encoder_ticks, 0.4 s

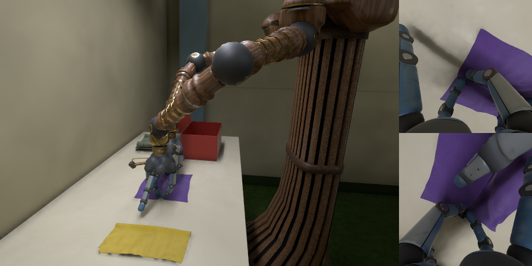R joints -6 82 -125 74 91 -54 97, 606 168 18, 0 0 -100, 96 -26 0, 8, tips 0 -13 179, 146 0 158, 0 15 178, -146 0 158. L joints 58 81 -125 98 -107 57 32, 602 372 18, 0 0 -100, 96 -28 0, 8, tips 0 14 178, 143 0 160, 0 -14 179, -146 0 157. Torso joints 453. Base. Camera 373 1265 534, 8 -96 -27, -100 -9 2
1980,2977,630,2887,3083,1430,3157,8,0,-13,179,146,0,158,0,15,178,-146,0,158,2708,2971,622,3166,835,2698,2410,8,0,14,178,143,0,160,0,-14,179,-146,0,157,453,0,0,2048

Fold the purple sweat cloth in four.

1980,2975,629,2885,3082,1431,3156,0,0,-5,179,146,0,157,0,8,179,-146,0,158,2708,2970,621,3165,836,2698,2409,0,0,8,178,147,0,157,0,-7,178,-146,0,157,453,0,0,2048
